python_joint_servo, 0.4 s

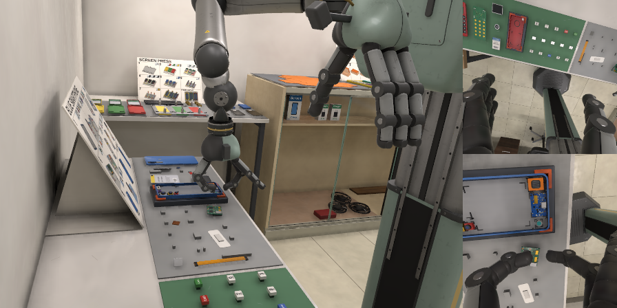R joints 85 46 -120 117 -61 -14 -14, 374 -227 908, -7 1 -100, -99 14 8, 17, tips 0 -19 129, 23 101 130, 0 16 130, -23 102 130. L joints 138 40 -126 131 -65 25 -95, 408 197 1191, 0 0 -100, 0 -100 0, 126, tips 0 76 145, 23 -74 147, 0 -74 147, -23 -74 147. Torso joints 879. Base. Camera 769 556 1282, -45 -84 -30, -89 44 9
right.servo_j([1.487, 0.805, -2.102, 2.045, -1.072, -0.240, -0.248])
right.gripper.move(0.017)
right.move_thumb(0.000, -0.019, 0.129)
right.move_index(0.023, 0.101, 0.130)
right.move_middle(0.000, 0.016, 0.130)
right.move_ring(-0.023, 0.102, 0.130)
left.servo_j([2.402, 0.703, -2.202, 2.292, -1.141, 0.428, -1.658])
left.gripper.move(0.126)
left.move_thumb(0.000, 0.076, 0.145)
left.move_index(0.023, -0.074, 0.147)
left.move_middle(0.000, -0.074, 0.147)
left.move_ring(-0.023, -0.074, 0.147)
torso.move(0.879)
base.move(0.000, 0.000, 0.000)

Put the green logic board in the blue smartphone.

right.servo_j([1.438, 0.658, -2.082, 2.018, -1.062, -0.342, -0.116])
right.gripper.move(0.015)
right.move_thumb(0.000, -0.017, 0.128)
right.move_index(0.023, 0.103, 0.129)
right.move_ring(-0.023, 0.103, 0.129)
left.servo_j([2.400, 0.703, -2.202, 2.295, -1.139, 0.424, -1.655])
torso.move(0.880)
